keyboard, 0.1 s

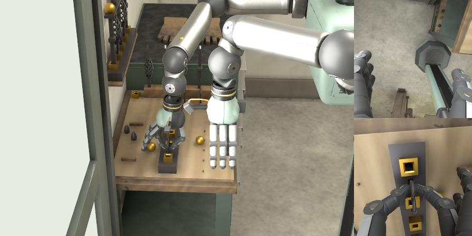R -38 1093 1605, -9 100 0, -99 -9 6, 0, tips 0 -11 144, 23 78 145, 0 6 146, -23 77 145. L 106 842 1237, 0 100 0, 3 0 100, 126, tips 0 76 145, 23 -74 147, 0 -74 147, -23 -74 147. Base. Camera 2025, 0 52 85, 100 1 0

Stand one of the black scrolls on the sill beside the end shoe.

R> thumb 0 -3 1 index 0 1 0 middle 0 4 2
